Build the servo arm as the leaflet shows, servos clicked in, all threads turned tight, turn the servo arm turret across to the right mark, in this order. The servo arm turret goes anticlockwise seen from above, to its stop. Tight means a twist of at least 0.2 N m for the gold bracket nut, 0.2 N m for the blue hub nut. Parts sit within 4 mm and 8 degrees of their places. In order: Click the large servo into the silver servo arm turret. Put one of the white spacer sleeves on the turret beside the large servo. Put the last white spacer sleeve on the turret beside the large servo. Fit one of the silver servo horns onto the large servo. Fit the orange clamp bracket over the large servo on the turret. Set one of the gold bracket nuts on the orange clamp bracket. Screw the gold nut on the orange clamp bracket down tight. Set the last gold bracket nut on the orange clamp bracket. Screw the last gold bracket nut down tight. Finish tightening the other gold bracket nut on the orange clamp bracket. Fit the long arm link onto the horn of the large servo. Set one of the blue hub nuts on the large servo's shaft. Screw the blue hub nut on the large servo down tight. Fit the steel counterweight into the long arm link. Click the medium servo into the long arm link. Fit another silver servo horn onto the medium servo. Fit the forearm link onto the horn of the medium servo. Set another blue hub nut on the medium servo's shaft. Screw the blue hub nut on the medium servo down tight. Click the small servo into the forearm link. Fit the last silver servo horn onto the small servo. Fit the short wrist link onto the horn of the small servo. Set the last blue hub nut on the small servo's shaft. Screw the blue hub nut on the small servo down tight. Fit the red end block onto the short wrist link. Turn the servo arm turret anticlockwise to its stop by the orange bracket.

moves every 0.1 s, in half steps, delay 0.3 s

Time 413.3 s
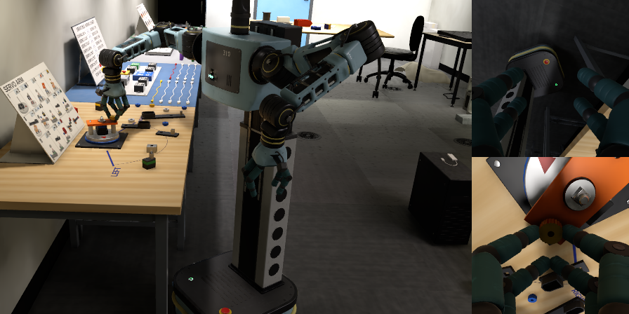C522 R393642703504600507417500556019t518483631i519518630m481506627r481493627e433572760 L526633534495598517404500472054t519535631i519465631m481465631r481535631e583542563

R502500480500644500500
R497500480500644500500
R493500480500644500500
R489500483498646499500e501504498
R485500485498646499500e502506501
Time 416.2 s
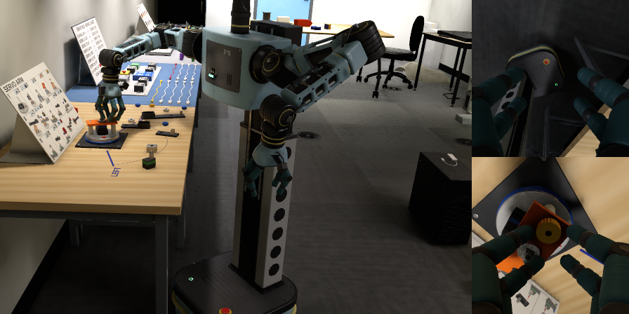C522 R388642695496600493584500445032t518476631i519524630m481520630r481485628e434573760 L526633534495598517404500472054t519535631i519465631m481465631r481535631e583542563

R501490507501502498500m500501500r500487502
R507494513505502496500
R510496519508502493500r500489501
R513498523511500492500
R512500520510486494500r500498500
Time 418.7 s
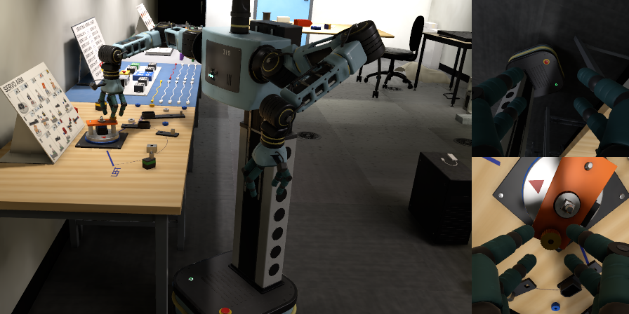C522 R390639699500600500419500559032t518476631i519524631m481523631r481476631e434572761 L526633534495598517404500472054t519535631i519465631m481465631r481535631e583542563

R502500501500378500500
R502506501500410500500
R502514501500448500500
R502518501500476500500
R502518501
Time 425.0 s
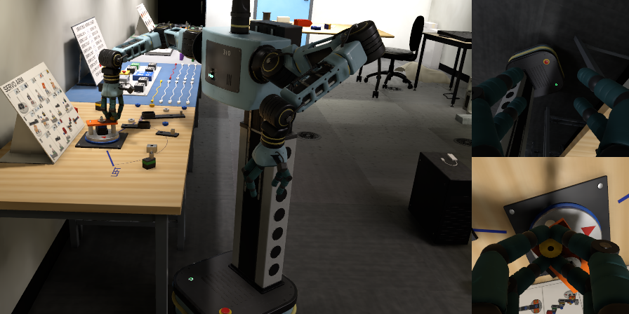C522 R390642699500600500476500403000t519493629i519507630m481507630r481493630e434573760 L526633534495598517404500472054t519535631i519465631m481465631r481535631e583542563

R502500501500352500500e502500501
R502500501500350500500
R502498501500350500500
R502500501500350500500
R502500501499350502500e501502498
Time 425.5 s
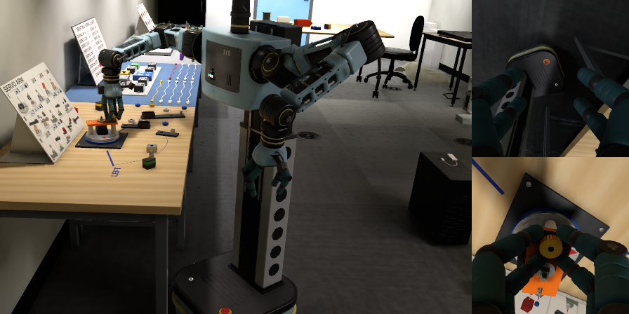C522 R390643699500600500555500416012t519486631i519514631m481514631r481486631e434573760 L526633534495598517404500472054t519535631i519465631m481465631r481535631e583542563

R502500501499350502500
R502498501499350502500
R502498501501350503500
R502498501501348503500
R502500501502348501500e501504498
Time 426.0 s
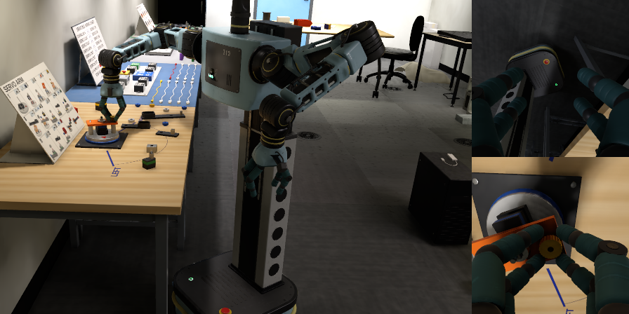C522 R390643699500600499598500517012t519486631i519514631m481514631r481486631e434573760 L526633534495598517404500472054t519535631i519465631m481465631r481535631e583542563

R501500503500350500500
R499500502500350500500
R501500503500350500500
R502498501499350502500
R502498501500350500500
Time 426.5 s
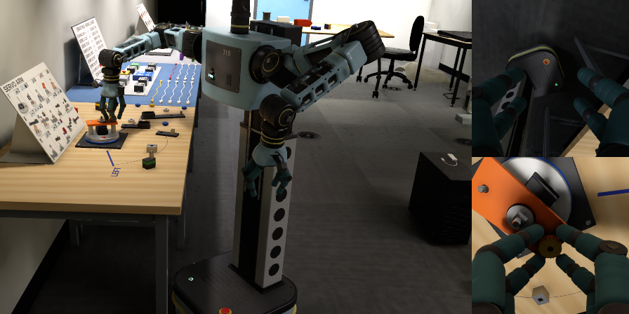C522 R390643699500600500532500595012t519486631i519514631m481514631r481486631e434573760 L526633534495598517404500472054t519535631i519465631m481465631r481535631e583542563

R502498501500350500500e501502498
R502500501500348500500
R502500501499348502500
R502500501499350502500
R502500501500350500500
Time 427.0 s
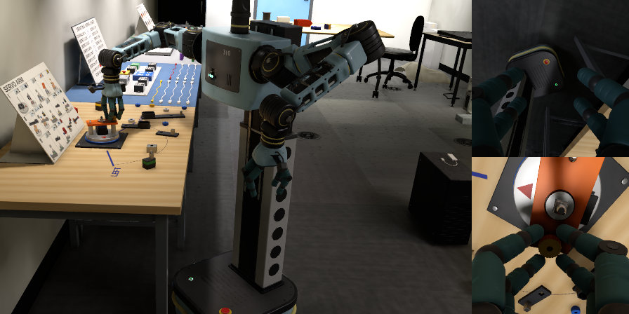C522 R390642699500600500433500575012t519486631i519514631m481514631r481486631e433572760 L526633534495598517404500472054t519535631i519465631m481465631r481535631e583542563

R502500501500354500500e501502498
R500500500500368500500
R499498502500390500500
R501498503500428500500
hold
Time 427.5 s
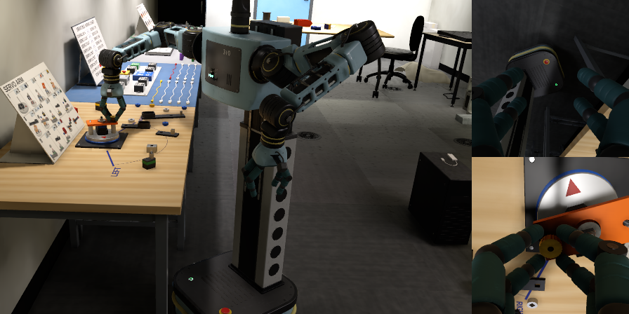C522 R390643699500600500402500479012t519486631i519514631m481514631r481486631e433572760 L526633534495598517404500472054t519535631i519465631m481465631r481535631e583542563

R502500501
hold
hold
Rt500505500i500495500m500495500r500505500
R502498501
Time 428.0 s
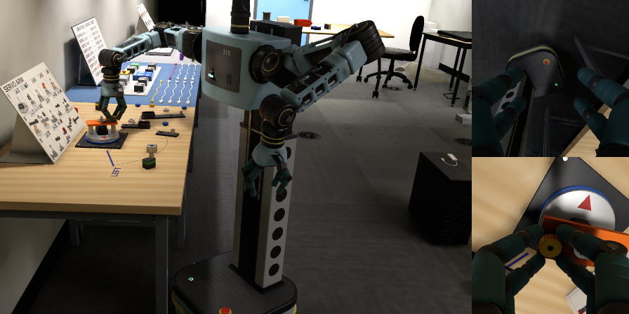C522 R390642699500600499419500442012t519486631i519514631m481514631r481486631e434572760 L526633534495598517404500472054t519535631i519465631m481465631r481535631e583542563

Rt500505500i500495500m500495500r500505500
Rt500505500i500495500m500495500r500505500
R502498501500504500500t500505500i500495500m500495500r500505500
R500498500502528501500t500505498i500492497m500492497r500508497
R500498500502558501500t500514493i500479489m500479489r500520489
R500500500501596503500t500514492i500479488m500479488r500521488
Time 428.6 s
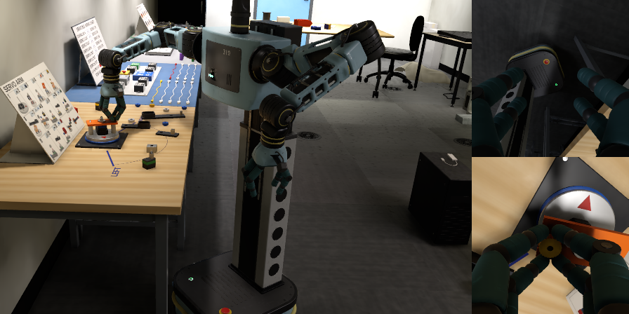C522 R390642699500600500419500442000t519492631i519508631m481508631r481492631e433572760 L526633534495598517404500472054t519535631i519465631m481465631r481535631e583542563

R502500501499624502500t500516492i500477486m500476486r500523486e503504499
R502500501499640502500t500518490i500474483m500473483r500526483
R502498501497648501500t500520488i500470480m500472480r500527481
R502500501498650499500t500522486i500467476m500468476r500531477
R502500501498650499500t500524484i500465472m500465472r500533474e503504499
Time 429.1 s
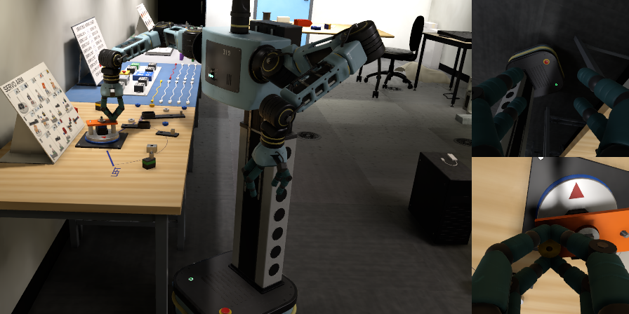C522 R390642699500600500401500483000t519495630i519505631m481504630r481497630e433572760 L526633534495598517404500472054t519535631i519465631m481465631r481535631e583542563

R502500501500650500500t500525483i500463470m500464470r500535472
R502500501500650500500
R502500501499652502500m500463470
R500500500499652502500
R500500500499650502500e501504498
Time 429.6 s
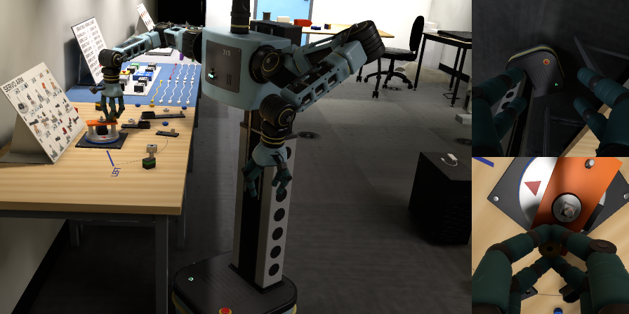C522 R390642699500600500436500577000t519496630i519505631m481505631r481496630e433572760 L526633534495598517404500472054t519535631i519465631m481465631r481535631e583542563

R500500500500650500500
R500500500500650500500
R500500500500650500500
R500500500500650500500e502504501
R500500500500650500500
